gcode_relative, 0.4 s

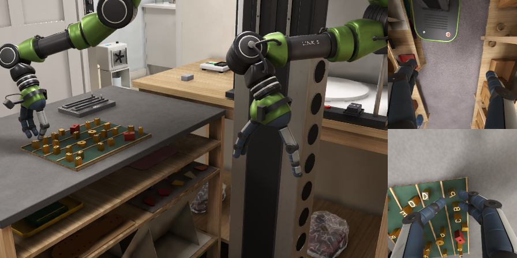R 390 -529 54, 0 -6 -100, 10 -99 6, 22, tips 0 -20 146, 12 19 146, -12 19 146. L 224 189 138, 0 0 -100, 0 100 0, 126, tips 0 75 145, 12 -74 147, -12 -74 147. Base. Camera 955 643 533, -69 -63 -36, -68 74 0

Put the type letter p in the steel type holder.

T1 G91 G1 X0.4 Y0.1 Z-13.8 A0.0 B0.0 C0.0 S13.8
T1 M100 (thumb) 0.0 4.7 0.4
T1 M100 (index) 0.0 -4.5 0.2
T1 M100 (middle) 0.0 -4.5 0.2
